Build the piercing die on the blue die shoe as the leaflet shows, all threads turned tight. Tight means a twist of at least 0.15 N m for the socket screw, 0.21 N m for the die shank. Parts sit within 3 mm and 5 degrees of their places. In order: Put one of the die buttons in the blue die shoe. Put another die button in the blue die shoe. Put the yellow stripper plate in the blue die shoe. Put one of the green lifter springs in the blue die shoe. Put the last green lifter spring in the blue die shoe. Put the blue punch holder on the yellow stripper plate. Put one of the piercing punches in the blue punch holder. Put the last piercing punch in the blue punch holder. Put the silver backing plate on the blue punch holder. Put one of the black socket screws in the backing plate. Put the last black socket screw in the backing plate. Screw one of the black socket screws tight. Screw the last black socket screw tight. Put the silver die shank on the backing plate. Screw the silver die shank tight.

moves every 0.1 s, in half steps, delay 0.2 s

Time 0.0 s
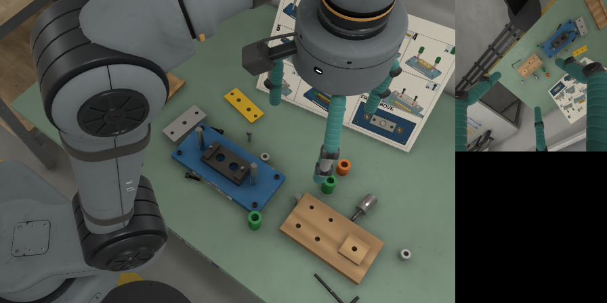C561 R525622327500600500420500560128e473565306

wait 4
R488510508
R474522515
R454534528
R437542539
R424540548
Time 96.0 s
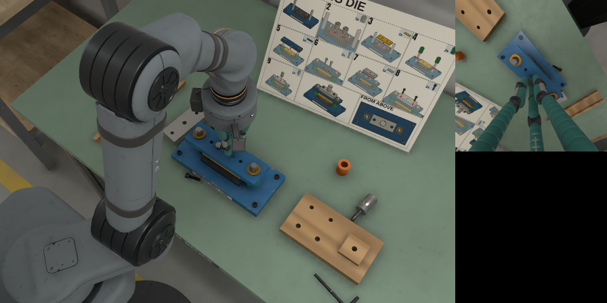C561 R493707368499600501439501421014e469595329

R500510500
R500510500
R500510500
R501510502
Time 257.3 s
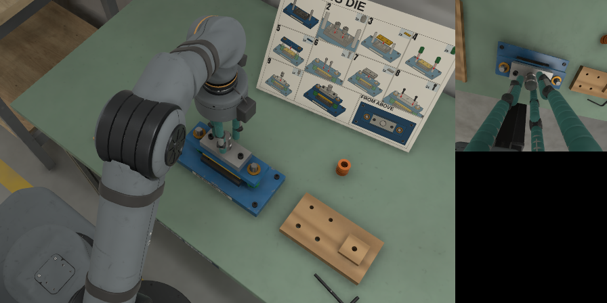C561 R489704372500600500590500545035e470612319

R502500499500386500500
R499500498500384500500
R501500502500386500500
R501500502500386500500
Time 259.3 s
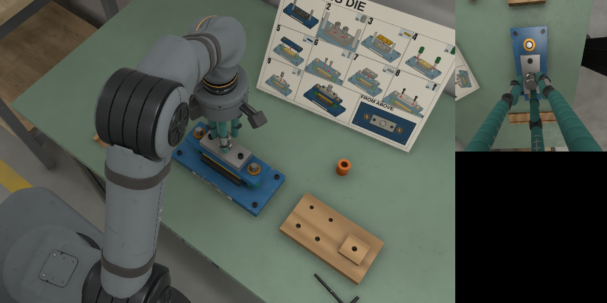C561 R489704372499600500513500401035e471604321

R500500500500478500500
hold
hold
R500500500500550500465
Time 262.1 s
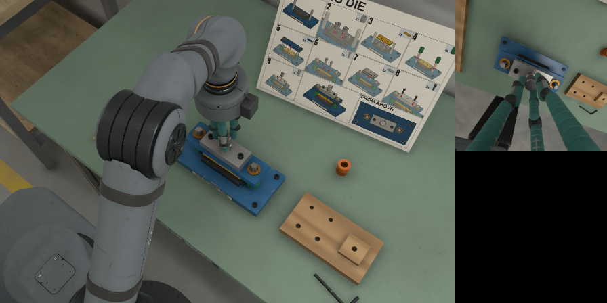C561 R489704371500600500592501539026e470612319

R501500502500608500500
R500500500500568500500
hold
hold
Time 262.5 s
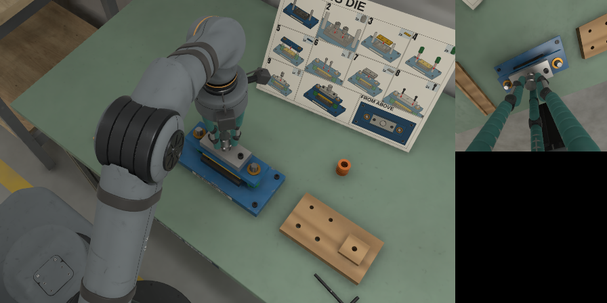C561 R489704372500600500592500460026e469614319

hold
R500500500500452500510
R500500500500402500508
R500500500500384500500
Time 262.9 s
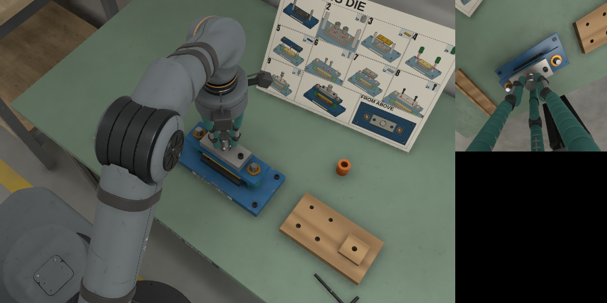C561 R489704372500600500592500461026e469614319

R500500500500386500500
R500500500500386500500e502496503
R500500500500384500500
R500500500500384500500
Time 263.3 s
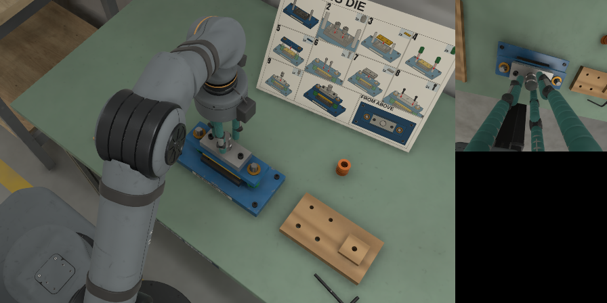C561 R489704372500600500590500545035e470611319

R501500502502386499500
R500500500500386500500
R499498498500384500500e503494501
R500500500500384500500
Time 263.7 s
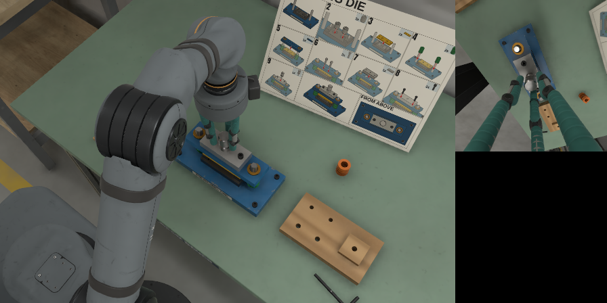C561 R489704372500600500523500597035e470610320

R500500500499386498500
R501500502499386498500
R500500500500386500500
R500500500500386500500e501498502
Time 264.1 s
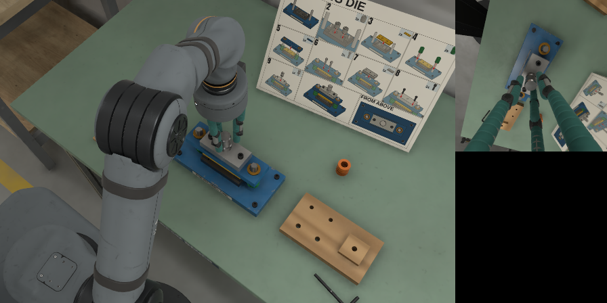C561 R489704372500600500439500580035e470608320

R500500500500384500500
R499500498500384500500
R500500500499386498500
R501500502499386498500
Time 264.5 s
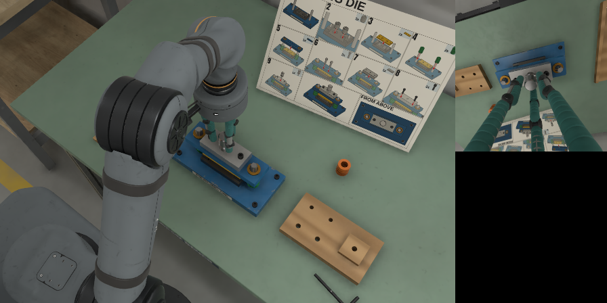C561 R489704372500600501400500504035e471607320

R500500500500384500500e501502502
R500500500500384500500
R499500498499386498500
R500500500499386498500
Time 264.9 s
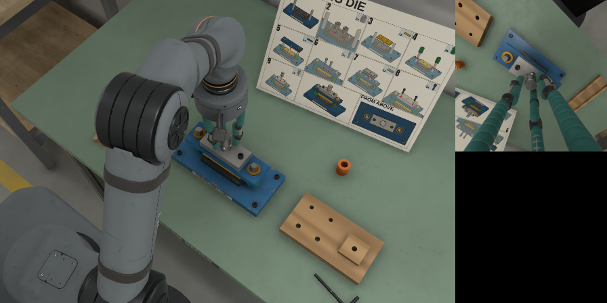C561 R489704372500600500433500426035e471606321

R500502500500384500500
R501500502500384500500
R500500500499394498500
R500500500499434498500
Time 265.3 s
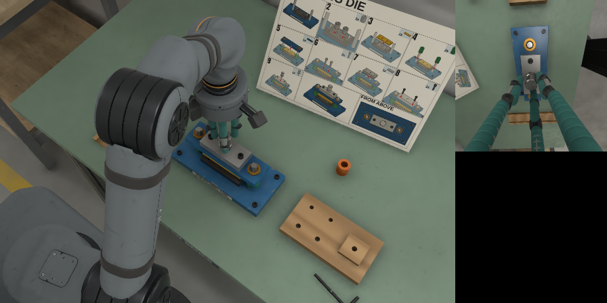C561 R489704372499600500515501401035e471604321

R500500500500476500500
hold
hold
R500500500500550500465e499508496
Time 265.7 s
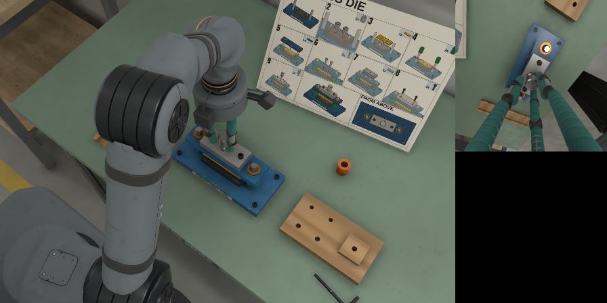C561 R489704372500600500553500415035e471603322

R500500500500598500500
R499500498500614500500
R500500500500616500500
R498500501500616500500
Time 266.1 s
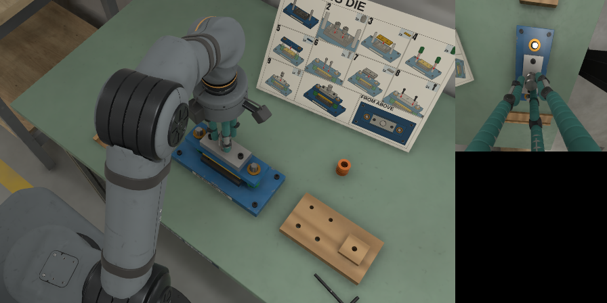C561 R489704371500600500508500400027e471605321

R498500501501616502500
R498500501501614502500
R499500503501614502500
R498500501501616502500
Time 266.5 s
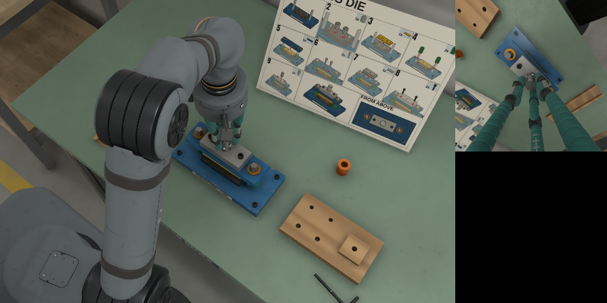C561 R489704371500600500428500430027e471605321

R498500501501616502500
R498500501501614502500
R498500501501614502500
R499500503501616502500
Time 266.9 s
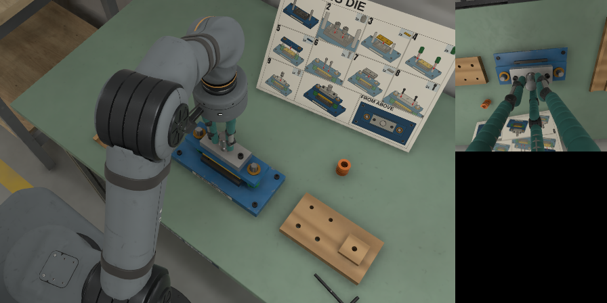C561 R489704371500600500401500510026e471605321

R499500503501616502500
R498500501503616501500
R498500501503614501500e491530487
R501500502501614502500
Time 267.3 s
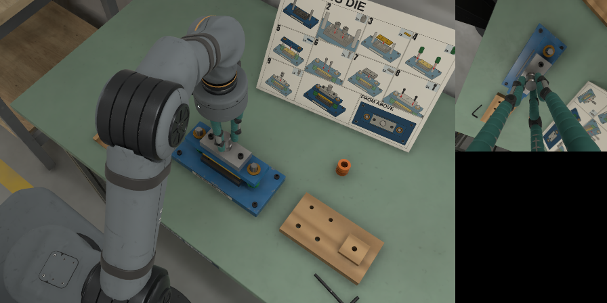C561 R489704371500600499436501577026e471605322

R500500500503616501500
R501500502503616501500
R501500502500614500500e496510493
R500500500500614500500
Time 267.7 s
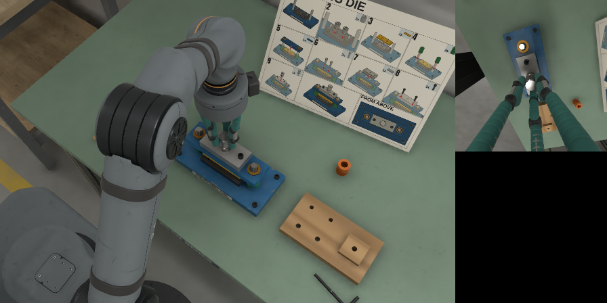C561 R489704371500600500529500596026e470609320

R500500500502616499500
R500500500500616500500
R500500500500614500500e495514496
R500500500500614500500
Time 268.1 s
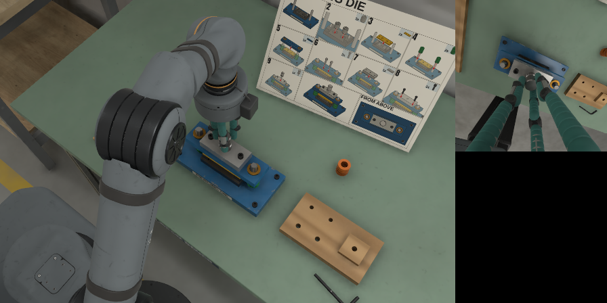C561 R489704372500600500592500539026e470611319

R500500500500608500500
R500500500500568500500
hold
hold
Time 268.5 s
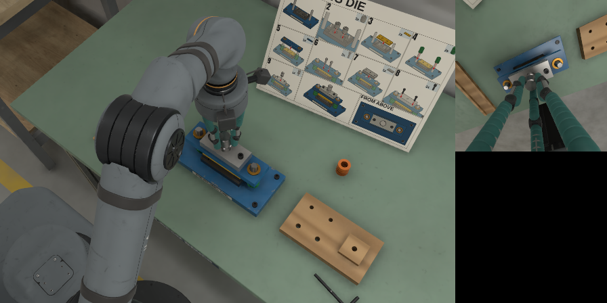C561 R489704372500600500592500461026e469614319

hold
R500500500500452500510
R500500500500402500508
R500500500500386500500
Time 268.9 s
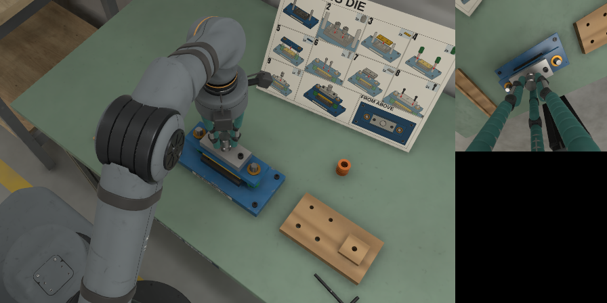C561 R489704372500600500592500462026e469614319

R501500502502386499500e502492499
R500500500502384499500
R500500500500384500500
R500500500499386498500
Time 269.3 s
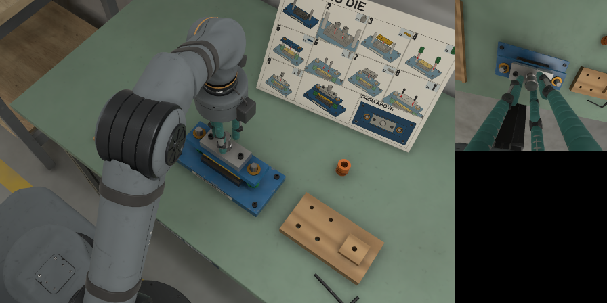C561 R489704372500600500589500545035e470612319

R501500502499386498500e501496504
R499500498500386500500
R499500498500384500500
R500500500500384500500
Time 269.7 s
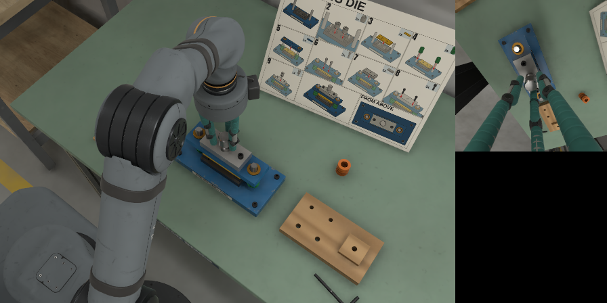C561 R489704372500600500522500597035e470610320

R501500502500386500500
R500500500499386498500e501500504
R500500500499386498500
R500500500500384500500
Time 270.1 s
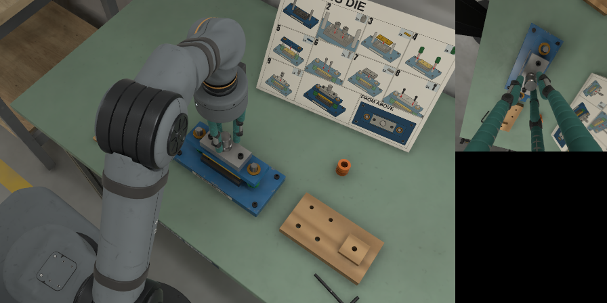C561 R489704372500600500439500580035e471608320

R500500500500384500500
R500500500500386500500
R500500500499386498500
R500500500499386498500
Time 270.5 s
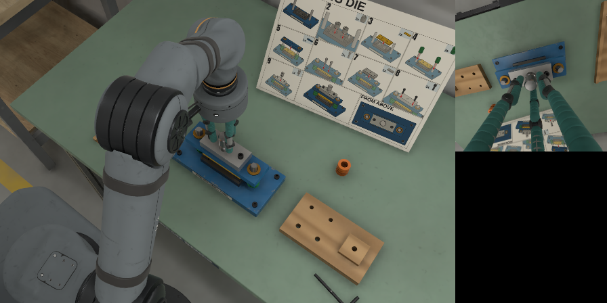C561 R489704372500600501400500504035e471607320

R500500500499384498500e498502501
R500500500500384500500
R499500498500386500500
R500500500499386498500
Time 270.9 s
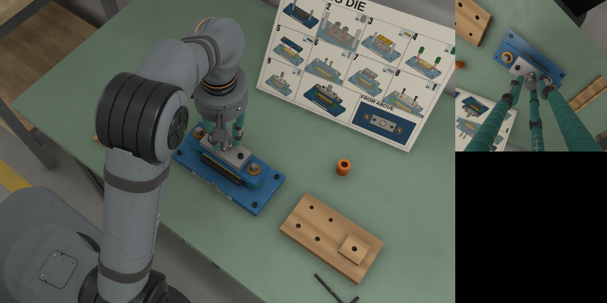C561 R489705372500600500433500425035e471606321

R501500502499384498500
R501498502499384498500
R500500500500394500500
R499500498500434500500
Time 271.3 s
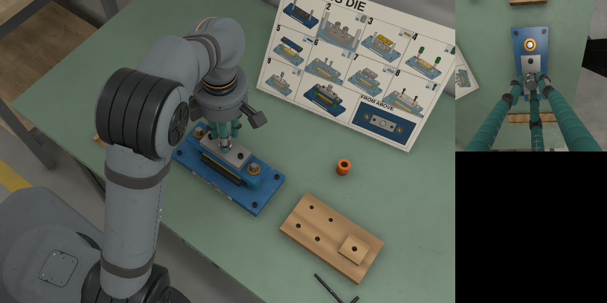C561 R489704372500600500515500401035e471604321

R500500500
hold
hold
R500500500500548500465e501508497
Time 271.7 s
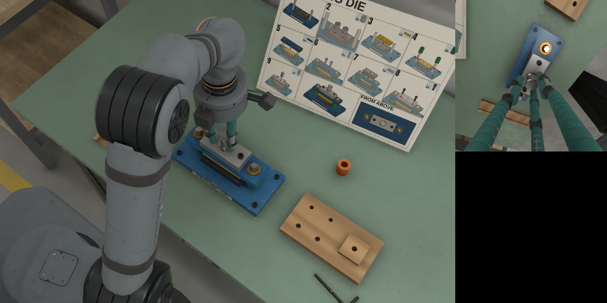C561 R489704372500600500553501415035e472603322

R500500500500598500500
R499500498500614500500
R498500501500614500500
R499500503501616502500
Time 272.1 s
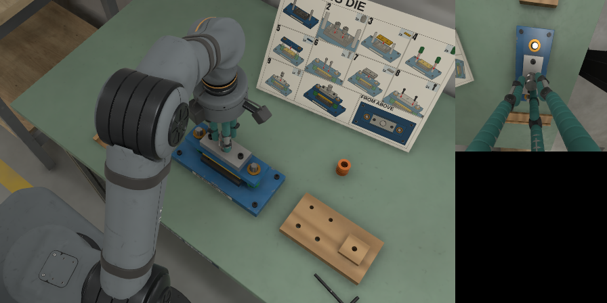C561 R489704371500600500508500400027e471604321

R498500501501616502500
R499500503501614502500
R499500503501614502500
R499500503501616502500
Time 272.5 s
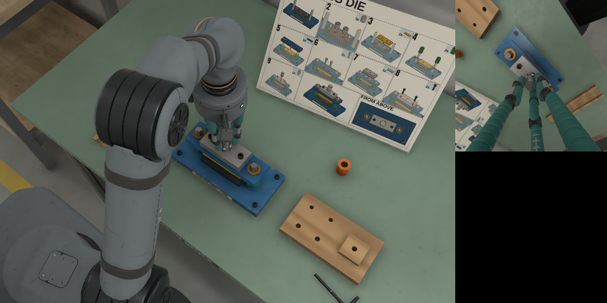C561 R489704371500600500429500430026e471605321

R499500503501616502500
R499500503501616502500
R499500503503614501500
R499500503503614501500
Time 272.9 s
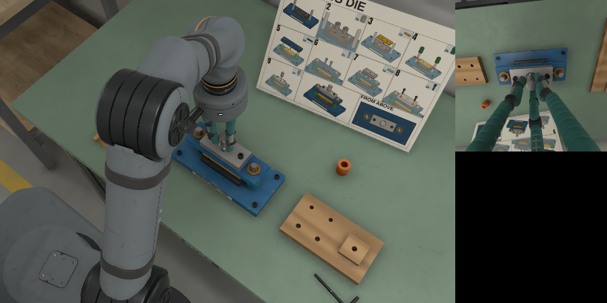C561 R489704371500600499401500510026e471605322

R499500503503616501500e493526490
R501500502503616501500
R500500500503614501500
R501500502500614500500
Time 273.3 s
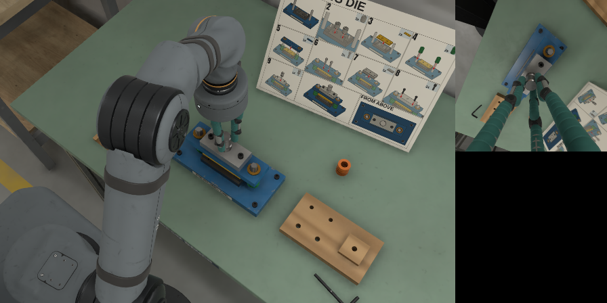C561 R489705371500600499444501583026e471607321

R501500502500616500500e496510493
R500500500502616499500
R500500500502614499500
R501500502500614500500
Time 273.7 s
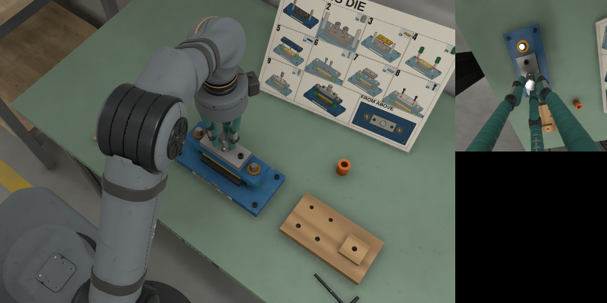C561 R489705372500600500528500596026e470610320

R500500500500616500500
R500500500502616499500e494512494
R500500500500614500500
R500500500500614500500
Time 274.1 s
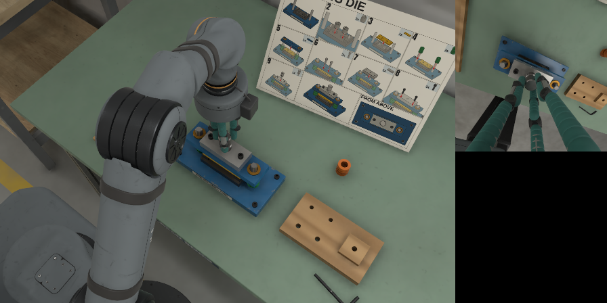C561 R489705372500600500592500540026e470611320

R500500500500608500500
R500500500500566500500
R500500500500522500500
hold
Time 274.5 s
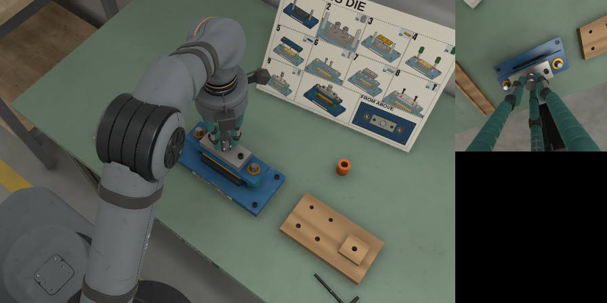C561 R489705372500600500592500461026e469613319

hold
R500500500500458500510
R500500500500414500508e499500498
R500500500500398500500
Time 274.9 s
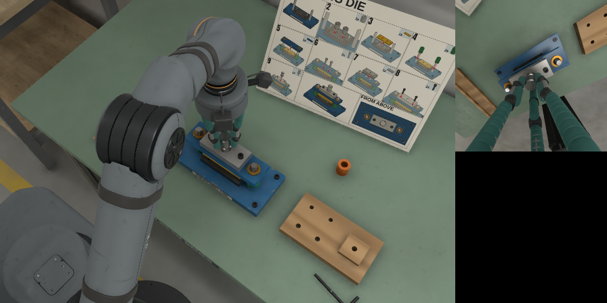C561 R489705372500600500591500458026e469613319

R498500501500396500500
R501500502500396500500
R500500500500398500500
R500500500500398500500
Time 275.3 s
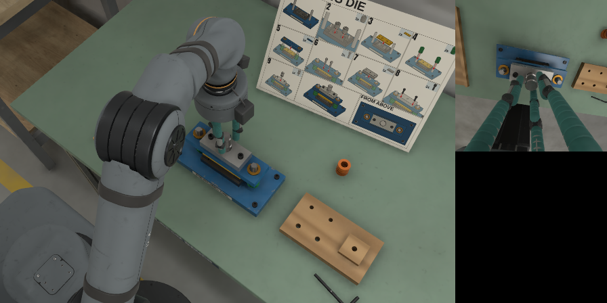C561 R489705372500600500593500537035e469612319

R500500500500398500500
R500500500500398500500
R500500500500398500500e500500500
R500500500500398500500
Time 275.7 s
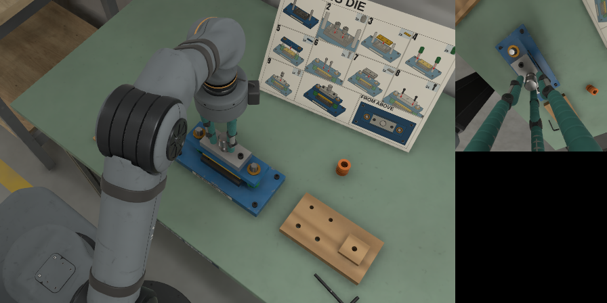C561 R489705372500600500540500592035e470610320

R499500498500404500500
R500500500500440500500
hold
R500500500500498500500
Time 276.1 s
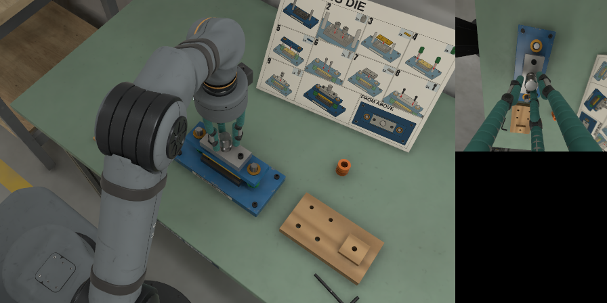C561 R489705372500600500469500595035e470609320

hold
R500500500500508500465
R500500500500546500500
R500500500500584500500
